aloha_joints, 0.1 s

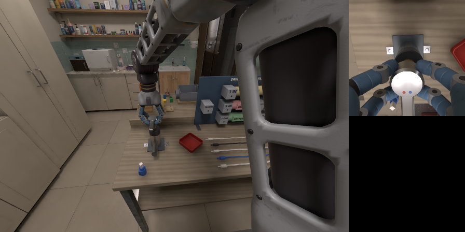R joints -27 19 100 0 61 117, 773 241 172, 0 1 -100, -1 -100 -1, 22, tips 20 -18 145, 18 20 145, -18 18 145, -18 -17 145. Torso joints 343. Camera 322 181 493, 82 -8 -56, -10 -100 0
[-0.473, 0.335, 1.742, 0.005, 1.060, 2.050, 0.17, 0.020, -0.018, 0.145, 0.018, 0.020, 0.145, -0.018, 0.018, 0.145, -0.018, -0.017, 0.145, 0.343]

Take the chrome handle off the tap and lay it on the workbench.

[-0.526, 0.347, 1.736, 0.004, 1.055, 2.102, 0.06, 0.018, 0.020, 0.120, 0.018, -0.033, 0.105, -0.018, -0.032, 0.106, -0.018, 0.032, 0.106, 0.343]
